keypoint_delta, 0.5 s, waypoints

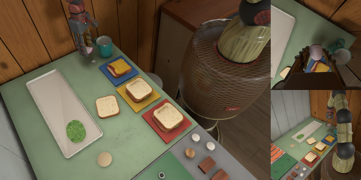R -243 641 731, -2 100 0, 38 0 92, 51. Base. Camera 759, 0 80 59, 100 0 0

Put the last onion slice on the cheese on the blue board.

R610519473490499513515499489 B500500500
